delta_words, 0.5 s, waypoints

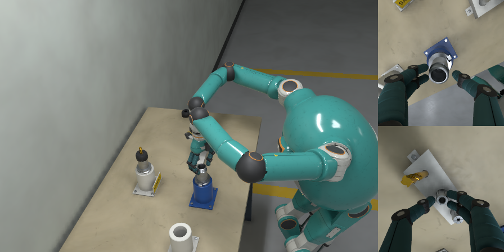R -33 1112 1333, 0 100 1, 66 1 -75, 22, tips 0 -20 145, 12 19 146, -12 19 146. L -20 985 1053, -1 100 -3, 76 2 65, 46, tips 0 31 146, 12 -32 147, -12 -32 147. Base. Camera 1163, -4 60 80, 100 7 0

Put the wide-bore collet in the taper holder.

R down 1 close 20t500511497i500491498m500491497 L up 29 tipaway 0 open 25t500513499i500489500m500488500
